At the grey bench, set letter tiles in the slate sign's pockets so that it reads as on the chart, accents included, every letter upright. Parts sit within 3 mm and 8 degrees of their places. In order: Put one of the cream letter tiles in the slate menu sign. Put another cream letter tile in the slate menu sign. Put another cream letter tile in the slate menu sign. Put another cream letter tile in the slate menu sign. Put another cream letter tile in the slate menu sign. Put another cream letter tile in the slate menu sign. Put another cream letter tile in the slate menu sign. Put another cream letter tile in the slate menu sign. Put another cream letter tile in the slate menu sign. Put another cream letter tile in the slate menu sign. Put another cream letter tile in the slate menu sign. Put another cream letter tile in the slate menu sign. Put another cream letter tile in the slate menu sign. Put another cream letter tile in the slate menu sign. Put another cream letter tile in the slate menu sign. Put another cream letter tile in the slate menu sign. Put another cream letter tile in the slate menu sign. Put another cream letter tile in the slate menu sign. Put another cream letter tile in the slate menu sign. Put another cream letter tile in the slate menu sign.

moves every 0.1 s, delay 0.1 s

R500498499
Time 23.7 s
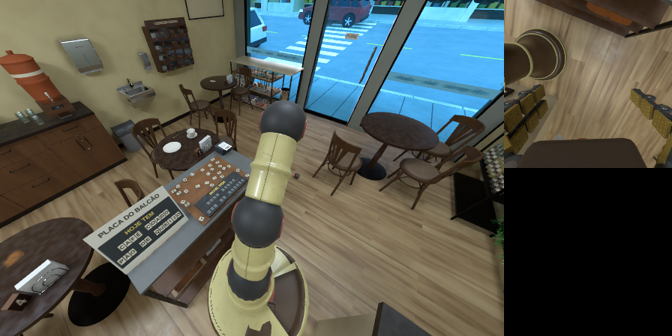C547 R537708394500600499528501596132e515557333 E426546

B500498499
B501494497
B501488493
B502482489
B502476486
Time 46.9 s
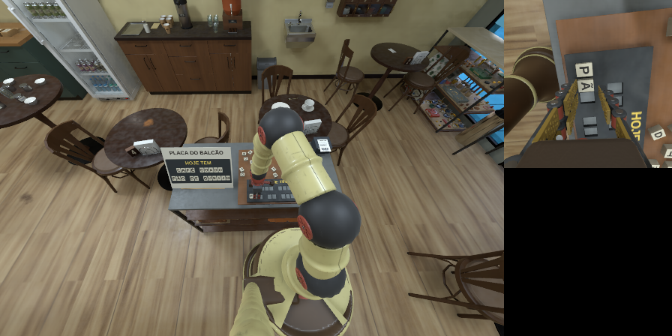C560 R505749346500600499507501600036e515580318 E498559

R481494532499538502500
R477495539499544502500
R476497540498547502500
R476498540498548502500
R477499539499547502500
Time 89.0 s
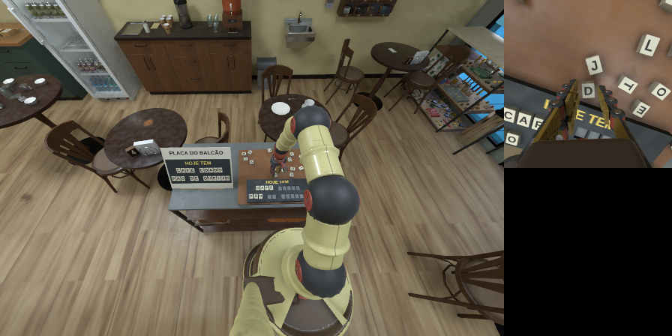C560 R539755384500600500591500542032e540593334 E498559

R501507499
hold
hold
R501498499500500500488
hold
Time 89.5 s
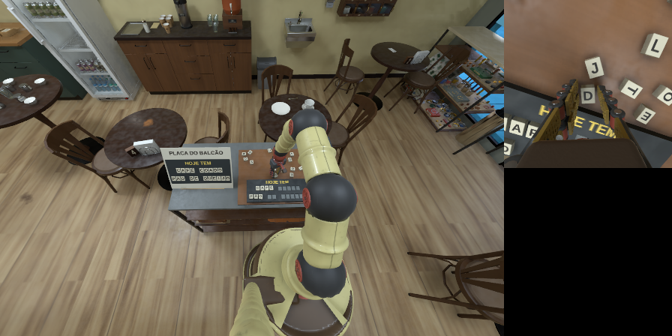C560 R539758384500600500591500542032e540596335 E498559

hold
hold
hold
hold
R501496498
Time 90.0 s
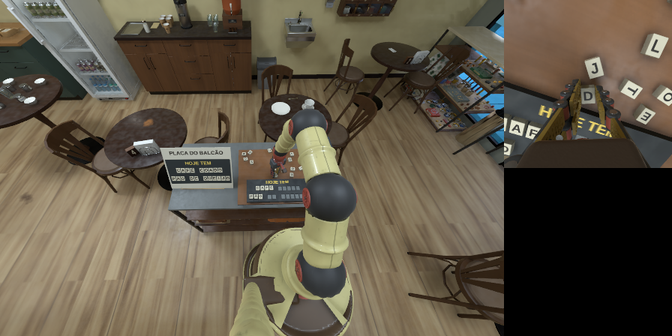C560 R539759384501600500591500542024e540596335 E498559

R501486499500500500496
R502477498
R508476494500503500500
R515482486500506500500
R525488479500510501500
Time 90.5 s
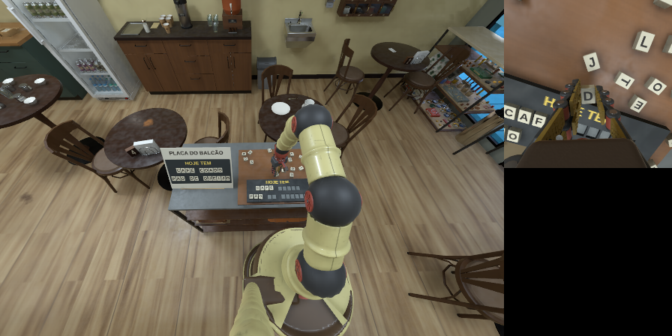C560 R541751383501600500592499539023e541590332 E498559

R533491473500513501500
R538494469499515500500
R539496467499516499500
R537499468500515499500
R533502471500514500500
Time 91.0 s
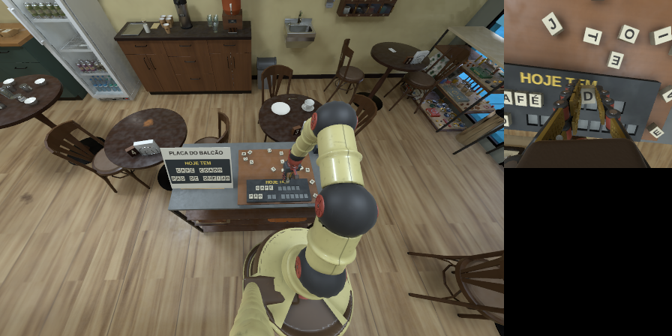C560 R558748368500600500599500515023e551583326 E498559

R525506478500511500500
R517508486499507499500
R508506493499503499500
hold
hold
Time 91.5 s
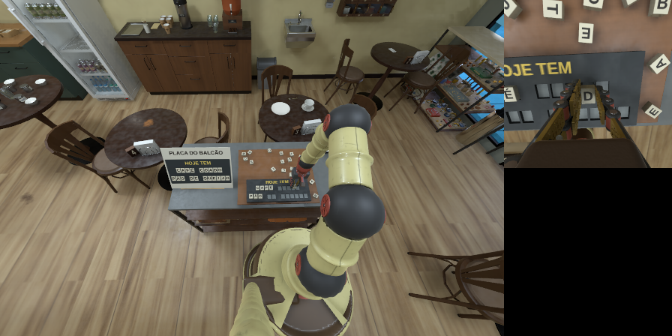C560 R567751360500600499600500501023e559583324 E498559

R499498498
hold
hold
R500498499
hold
hold
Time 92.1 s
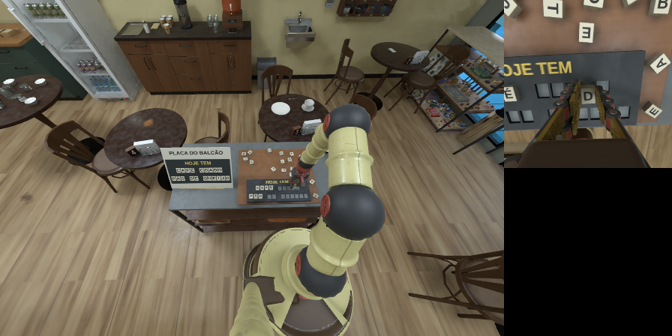C560 R567751360500600499600500501023e559583324 E498559

R499503499
R499507499
R500510499
R501509500
R500505499
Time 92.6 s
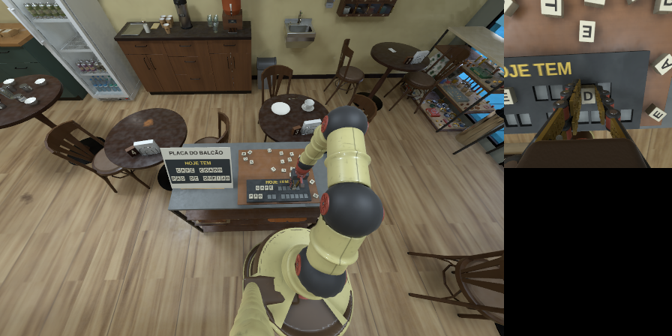C560 R567755360500600499600500501024e560586326 E498559

R500502498
hold
hold
R500498499500500500510
R500498499500500500506
hold
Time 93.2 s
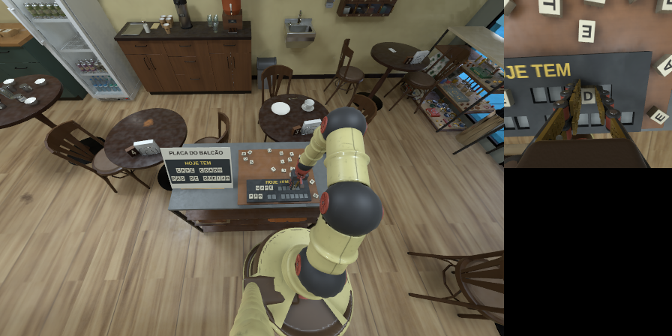C560 R567756360500600500600500501023e560587326 E498559

hold
hold
hold
R500494499
R500485499
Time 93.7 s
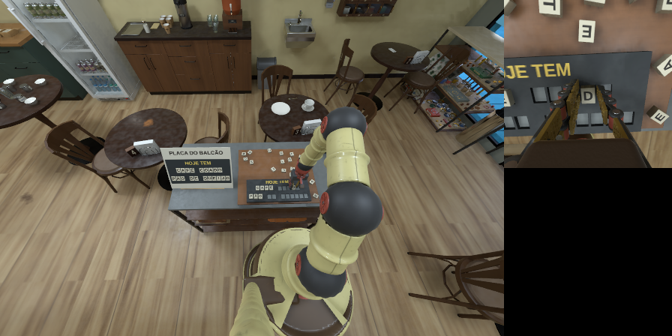C560 R567756360500600499600500501030e560587326 E498559

R500480505500495500500
R500482514500487500500
R500488527500475500510
R499493541500464500500
R499495550500455500500
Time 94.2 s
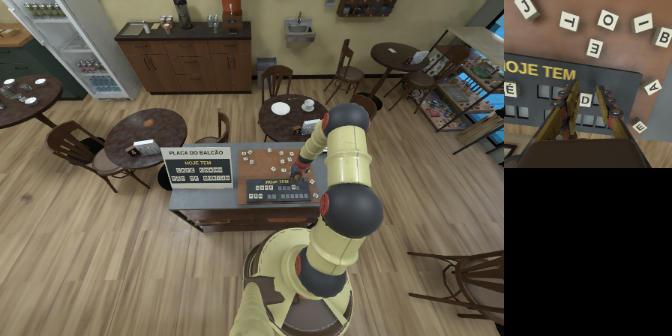C560 R567748369500600500596500527030e559583326 E498559

R499496555500451500500
R499497556501449500500
R499498556501448500500
R500500553501450500500
R500502550501453500500
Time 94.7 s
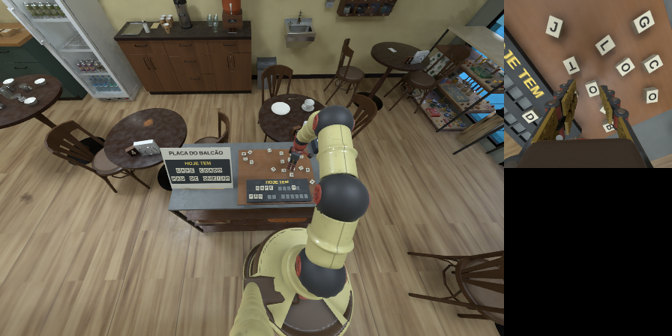C560 R567748398500600499537501593040e557593334 E498559

R499505541501461500500
R499507529502472500500
R500506516502484500500
R500502505501493500500
hold
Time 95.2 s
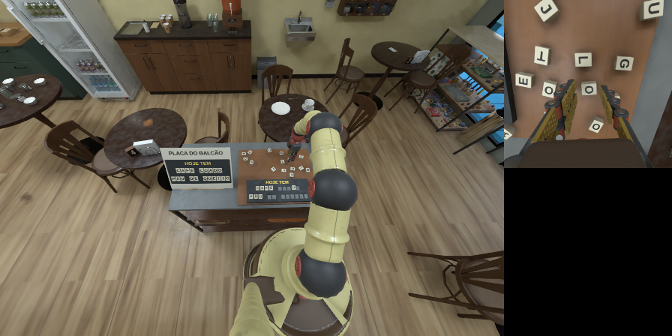C561 R567751414500600499484501599040e557605341 E498559

hold
hold
R500506499501501501500
R500514500
R501517499500501500500
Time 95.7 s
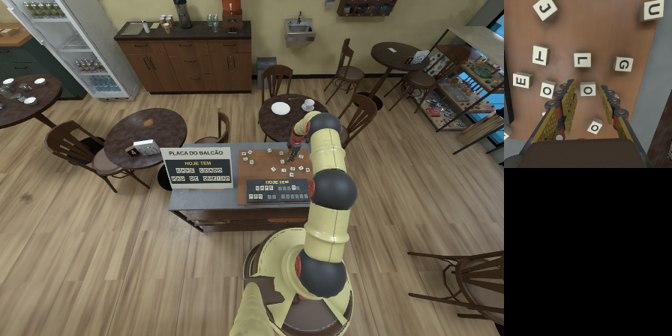C560 R567753414499600500484500599040e557606342 E498559

R501512500501501500487
R500506498
hold
hold
hold
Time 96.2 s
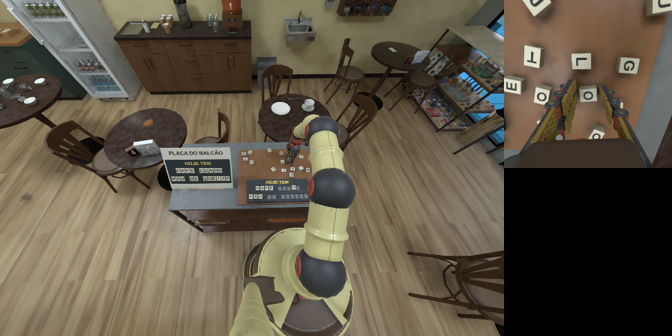C561 R567758414499600501485499599040e557611343 E498559

R500499499
hold
hold
hold
hold
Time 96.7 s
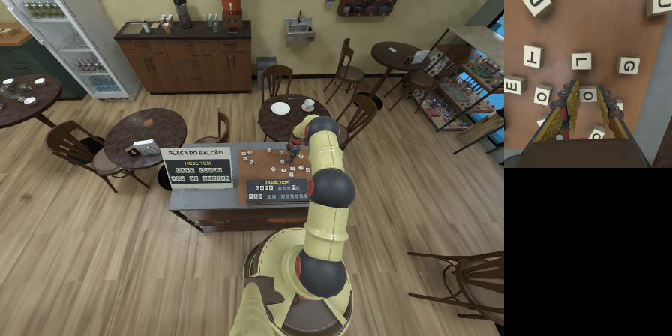C561 R567759414499600501485499599030e557611343 E498559

R500496499
R500486499500500500496
R500477498500501500500
R501478493500509500500
R502486486499519500500
R503491480499531500500
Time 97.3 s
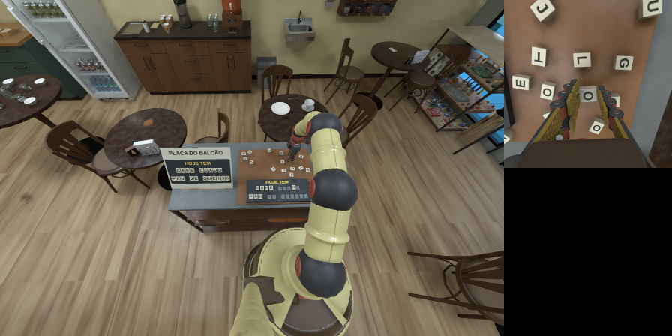C561 R567752413499600501490499600029e557605341 E498559

R504493475499541500500
R505494470499547500500
R506494468499550500500
R506494468499552500500
R506495468499553501500
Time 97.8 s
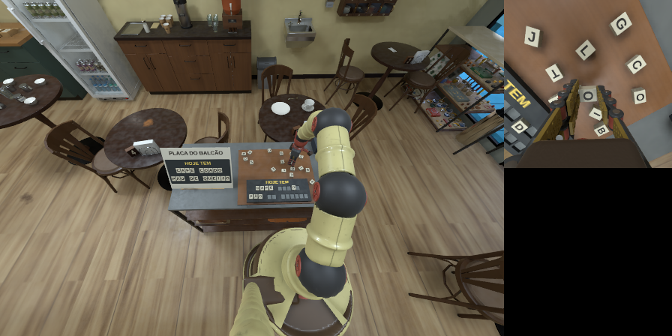C561 R569749400500600500561500580029e558596336 E498559

R505496468499553501500
R505497467499552500500
R506498468499552500500
R506498467499552500500
R505499467499553500500
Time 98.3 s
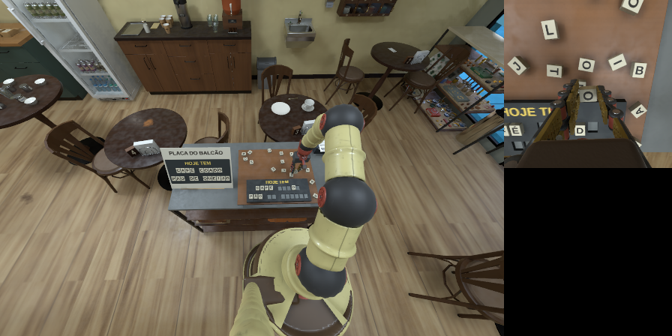C560 R572748384500600500600500495029e561588330 E498559

R505499467499553500500
R505500468499552500500
R505501469499551500500
R505502470500548499500
R504502473500544499500
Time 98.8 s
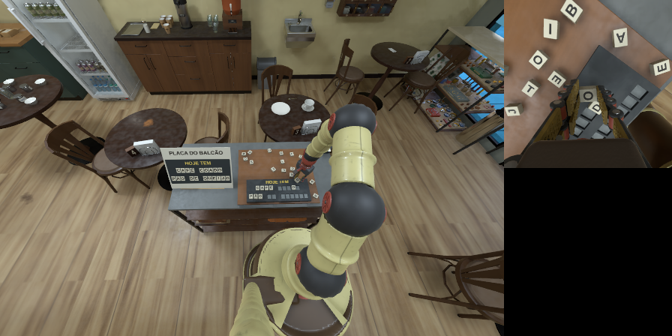C560 R574748367499600499553500415029e564584325 E498559

R503504479500534500500
R502505486499522500500
R501504492499511500500
hold
hold
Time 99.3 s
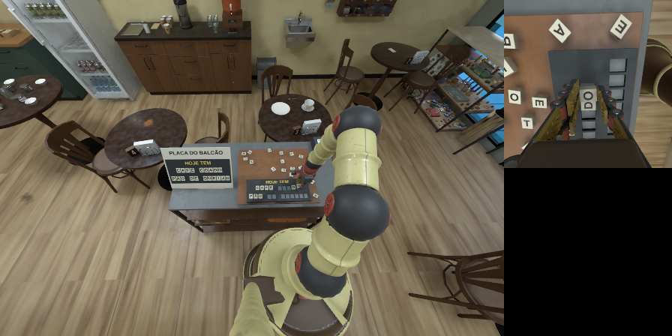C560 R576751358500600499502499400029e565584323 E498559

R499498499501500500500
hold
R500498499
hold
hold
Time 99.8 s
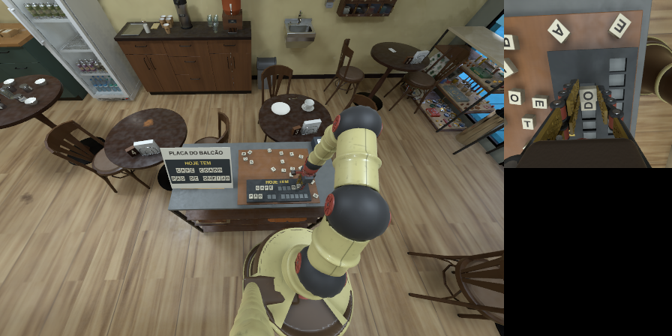C560 R576751358500600499501499400029e566583323 E498559

hold
R499498500
hold
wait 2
R500503499
R500508499500501500500
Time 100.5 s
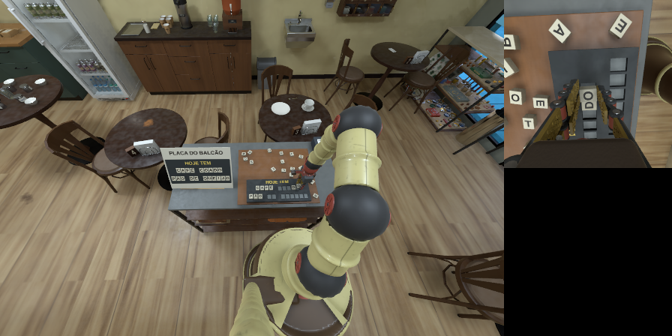C560 R576751358500600499501499400029e566583323 E498559

R500511499
R500509499
R500505498
hold
hold
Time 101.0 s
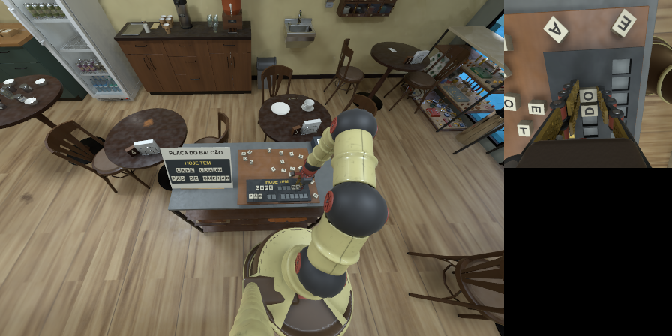C560 R576756358500600499500499400029e566587325 E498559

hold
hold
R499499499500500500510
R499499499500500500506
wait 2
R500498499
hold
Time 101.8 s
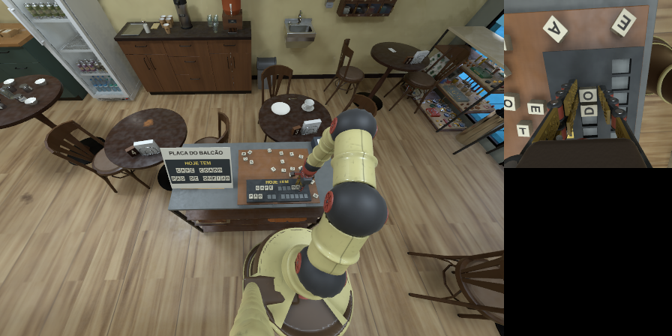C560 R576756358500600499500499400038e566588325 E498559

R500493499
R500485499
R504480501500504500500
R512481504500511500500
R524486508500521500503
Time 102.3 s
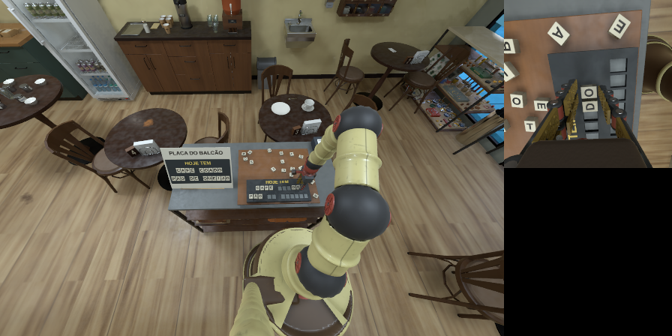C560 R577750359500600499496499400036e566584323 E498559

R535492513500531500500
R540497515500536500500
R541501516500537500500
R535504513500532499500
R526508508500523499500
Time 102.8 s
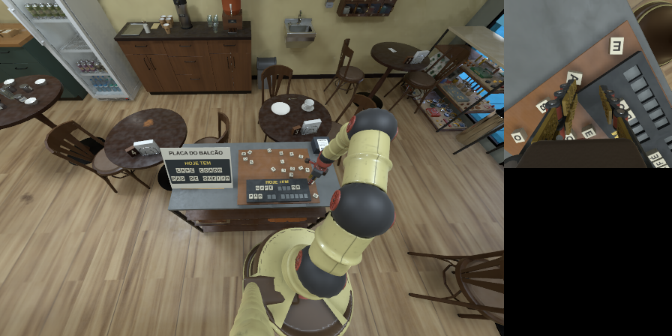C560 R596749366499600499441499419039e576585322 E498559

R514508504500514499500
R504504501
hold
hold
hold
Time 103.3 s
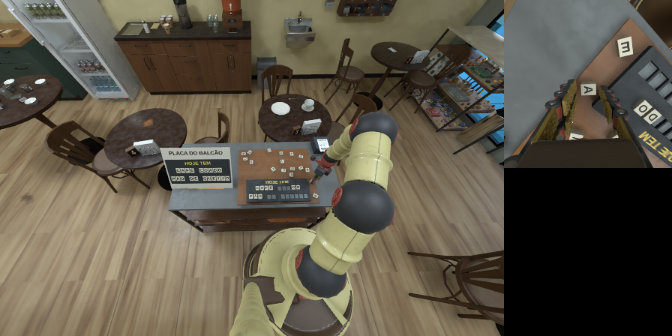C560 R601752368500600499428499430039e580589323 E498559

hold
R499506499
R499513499501500500500
R499516499
R499512500501501500488
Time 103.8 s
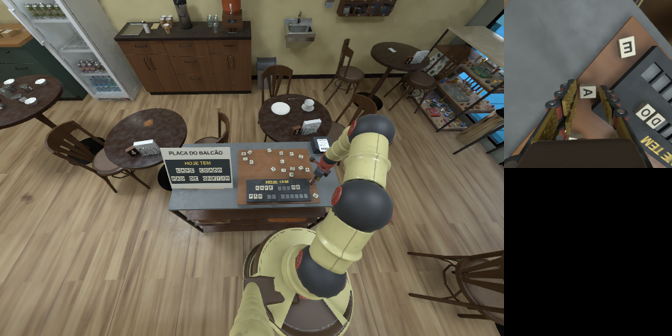C560 R601756368500600499428499430039e581592325 E498559

R499507499
R499501498500500500500
hold
hold
hold
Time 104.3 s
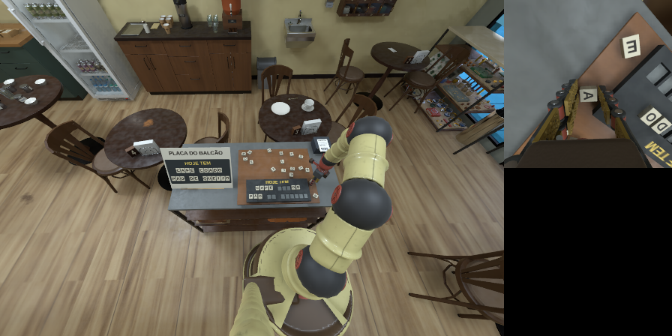C560 R601759368499600500428499431031e581595326 E498559

R499497499
R499487499
R498477499500498500496
R496478499500491500500
R492486497500482500500
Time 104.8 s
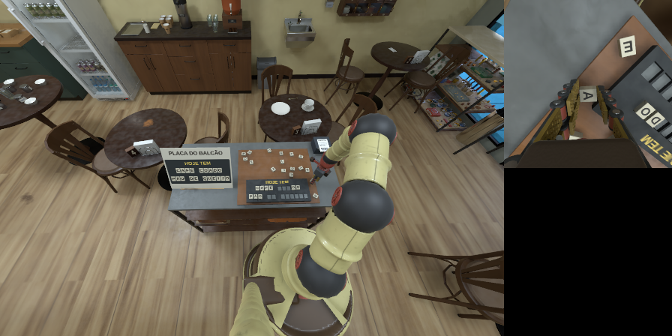C560 R601753368500600500430500429029e580591324 E498559

R487492495500470500500
R484493496500460500500
R481494495500454500500
R480494494500451500500
R480494494500449500500
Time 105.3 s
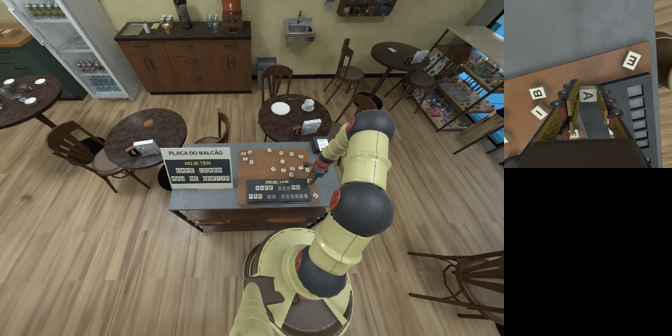C560 R593749366500600500489500401029e576586323 E498559

R480496494500449500500
R480496495500449500500
R479496494500449500500
R479497494500449500500
R480497495500449500500
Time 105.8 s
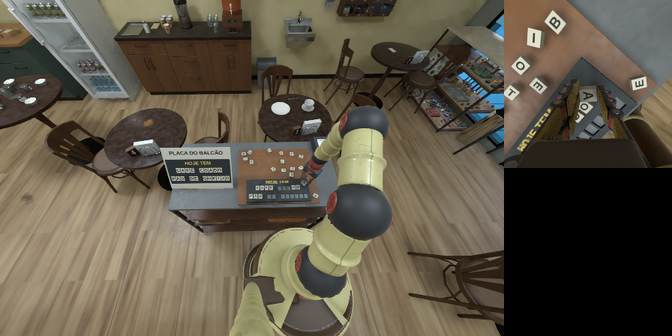C560 R583748364500600500574500433029e570583322 E498559

R480498494500449500500
R480498493500449500500
R481498494500449500500
R480498495500449500500
R480500494500449500500
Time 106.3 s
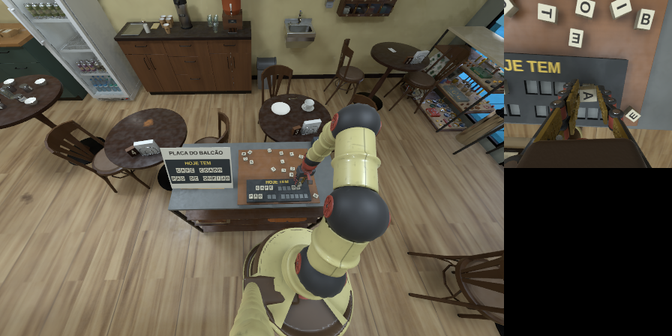C560 R573748362500600500598500520029e563581322 E498559

R480500494500449501500
R481500494500449501500
R481501495500450500500
R482502495500453500500
R483502495500458500500
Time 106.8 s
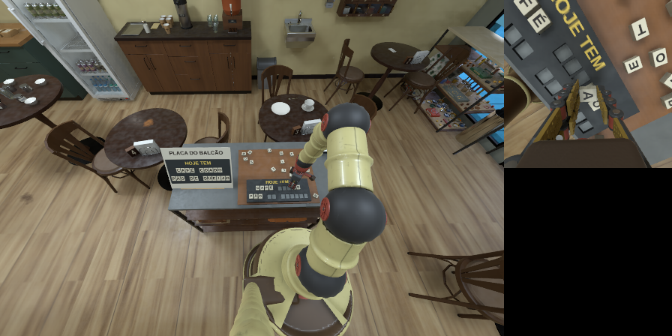C560 R563749359500600500542500591029e557581323 E498559

R488503495501468500500
R492504497501478501500
R497502498500489501500
R500500499500496500500
hold
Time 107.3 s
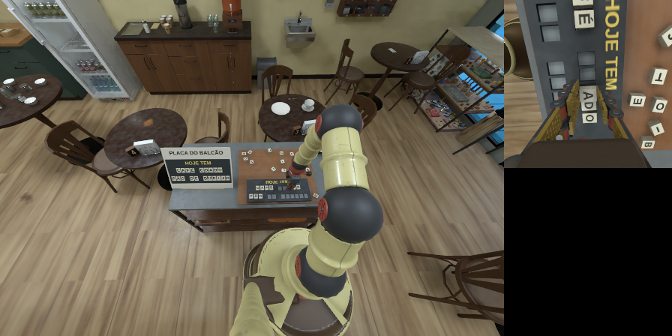C560 R558751358499600500499500600029e554582324 E498559

hold
R500498499
hold
R500501499
R501505499
R501508499
R500510499
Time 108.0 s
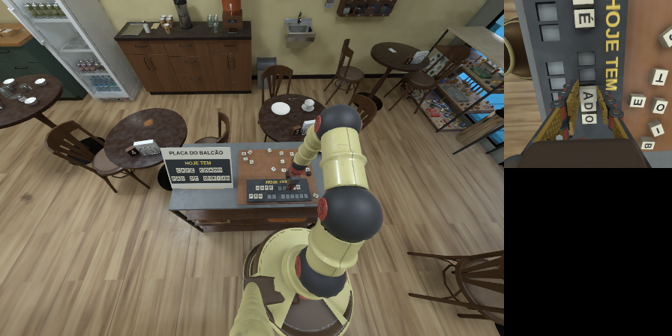C560 R558752358500600500499500600029e554583324 E498559

R500508499
R500503499
hold
hold
R501499499500500500510
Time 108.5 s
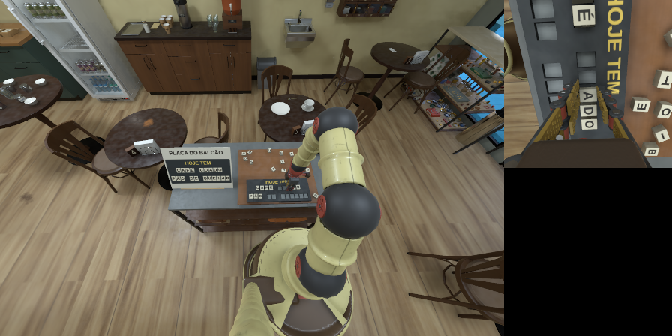C560 R558756358500600500499500600029e554586326 E498559

R501499499500500500506
hold
hold
hold
hold
hold
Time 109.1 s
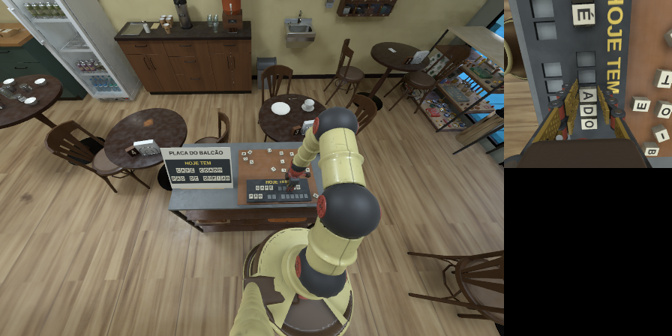C560 R558756358500600500499500600035e554587326 E498559

hold
R500493499
R500485499
R503481504500504500500
R507483513500512500500
R514489526500523500504
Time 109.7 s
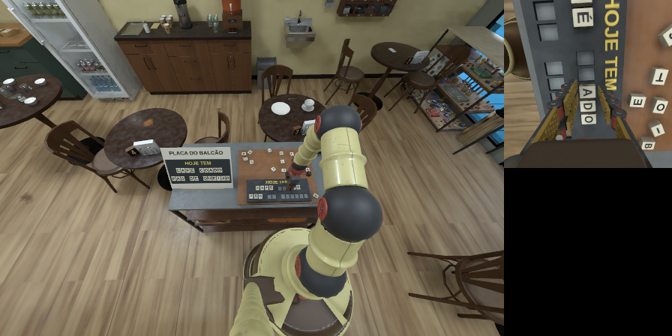C560 R558751359500600500501500600036e554583324 E498559

R520493540500533500500
R525495548500541501500
R527495553500545500500
R528496554500547500500
R527497554500547500500
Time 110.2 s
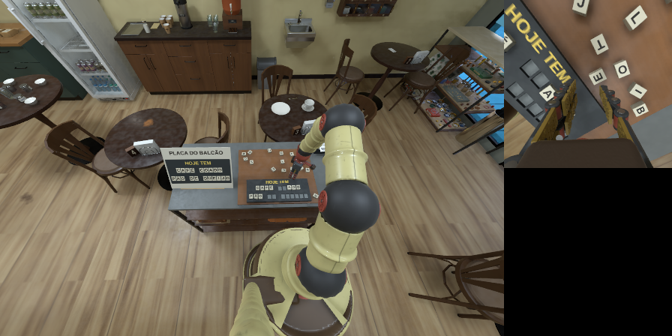C560 R569748380500600500560501580040e559587329 E499559

R528498554501547500500
R527500555501547499500
R526502553501546499500
R524503549501543499500
R520504539501535500500
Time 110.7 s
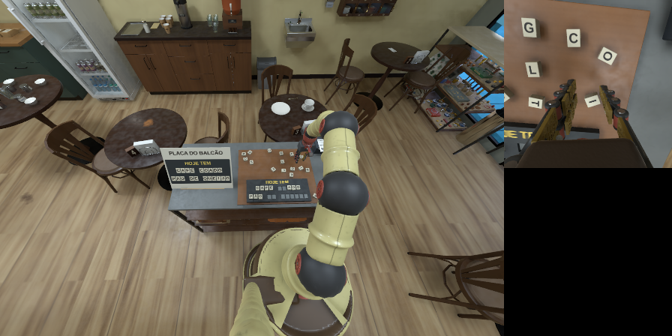C561 R584748409500600499600501507040e566603339 E498559

R514506527502525500500
R508505515502515499500
R502501505501506499500
hold
R498498498501500500500
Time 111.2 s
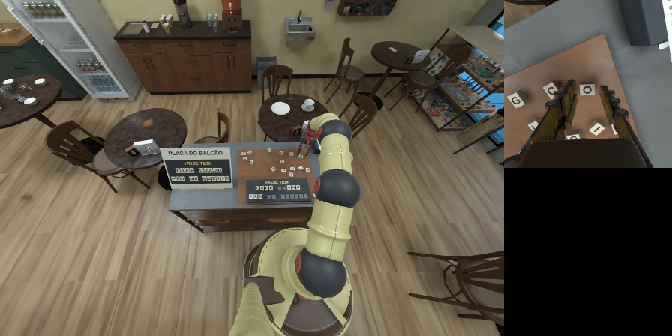C561 R591752422500600499594500466040e569615343 E498559

R499498499
hold
R499503499
R499509499
R499514499500501499500
